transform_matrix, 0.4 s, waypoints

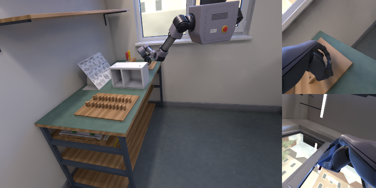R 488 -268 1567, 98 -7 17, -15 23 96, 36, tips 16 22 124, 23 72 125, 5 73 124, -13 73 121, -33 69 109. L 601 363 849, 0 0 -100, -74 68 0, 3, tips 15 -33 108, 22 -57 109, 5 -45 64, -12 -43 57, -28 -39 52. Base. Camera -1124 770 1417, 87 -14 -47, -21 -97 -11
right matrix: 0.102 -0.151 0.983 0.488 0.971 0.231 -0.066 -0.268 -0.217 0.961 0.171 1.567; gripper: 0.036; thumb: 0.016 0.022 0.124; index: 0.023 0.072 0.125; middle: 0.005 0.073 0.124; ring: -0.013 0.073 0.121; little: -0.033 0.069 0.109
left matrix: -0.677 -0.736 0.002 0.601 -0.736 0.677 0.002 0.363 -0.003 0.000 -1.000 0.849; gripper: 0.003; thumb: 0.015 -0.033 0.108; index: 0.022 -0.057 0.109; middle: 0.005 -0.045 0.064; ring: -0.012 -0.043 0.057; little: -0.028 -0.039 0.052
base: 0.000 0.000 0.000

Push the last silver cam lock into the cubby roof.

right matrix: 0.103 -0.152 0.983 0.488 0.970 0.233 -0.065 -0.268 -0.219 0.961 0.171 1.568; gripper: 0.022; thumb: 0.019 0.061 0.108; index: 0.021 0.050 0.119; middle: 0.005 0.063 0.122; ring: -0.013 0.068 0.120; little: -0.033 0.070 0.109
left matrix: -0.677 -0.736 0.005 0.600 -0.736 0.677 0.002 0.362 -0.005 -0.002 -1.000 0.848; gripper: 0.001; thumb: 0.017 -0.036 0.107; index: 0.022 -0.053 0.107; little: -0.027 -0.038 0.053
base: -0.032 -0.037 -0.001
